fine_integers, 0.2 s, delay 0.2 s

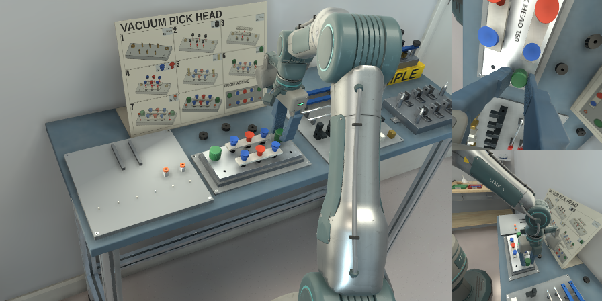R 559 -278 37, -2 -1 -100, 100 -3 -2, 28. Camera -151 403 824, 60 -44 -67, -51 -86 11
55851,-27793,3720,-22547,-21842,335,2818

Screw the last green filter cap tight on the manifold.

56282,-27477,3548,-22938,-21593,224,4302
